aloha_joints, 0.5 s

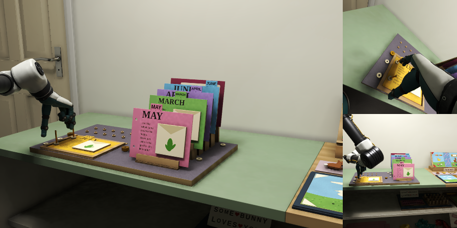R joints -33 31 122 1 -56 42, 290 -357 76, 0 0 -100, 95 -31 0, 96, tips 16 -11 124, 23 103 125, 6 100 126, -10 40 66, -21 39 59. Torso joints 432. Base. Camera -805 -974 400, 95 20 -23, 21 -98 -1
[-0.582, 0.540, 2.128, 0.021, -0.969, 0.736, 1.00, 0.016, -0.011, 0.124, 0.023, 0.103, 0.125, 0.006, 0.100, 0.126, -0.010, 0.040, 0.066, -0.021, 0.039, 0.059, 0.432, 0.000, 0.000, 0.000]

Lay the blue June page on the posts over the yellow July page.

[-0.554, 0.549, 2.116, 0.005, -1.011, 0.705, 0.86, 0.015, 0.003, 0.124, 0.024, 0.093, 0.125, 0.006, 0.096, 0.125, -0.010, 0.040, 0.065, -0.022, 0.039, 0.059, 0.432, 0.000, 0.000, 0.000]
